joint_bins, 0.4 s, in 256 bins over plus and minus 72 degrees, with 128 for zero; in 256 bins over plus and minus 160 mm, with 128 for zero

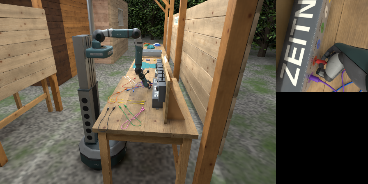R joints -16 81 101 -32 134, 549 153 875, 61 63 -48, -1 -60 -80, 2, tips 17 35 106, 19 58 108, 6 45 62. Torso joints 915. Base. Camera 552 -1512 1509, -8 92 -39, 100 9 1

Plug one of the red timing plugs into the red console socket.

128 128 127 129 128 0 128 128 128 128 128 128 128 128 128 128 128 128 128
